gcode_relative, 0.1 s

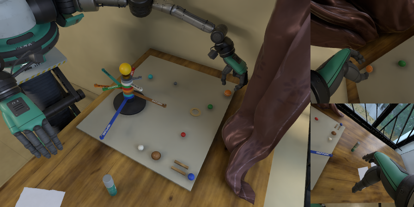R 462 -119 172, 0 0 -100, 100 0 0, 96, tips 15 -12 123, 21 106 124, 4 106 125, -13 107 122, -28 104 102. L 688 539 72, -1 1 -100, -98 -21 1, 37, tips 15 -21 125, 24 -73 126, 7 -73 125, -10 -40 66, -21 -39 60. Base. Camera 894 -136 641, -47 49 -74, 72 69 0

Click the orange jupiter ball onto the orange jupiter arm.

T2 G91 G1 X0.3 Y-0.4 Z-9.3 A0.0 B0.0 C0.0 S37.0
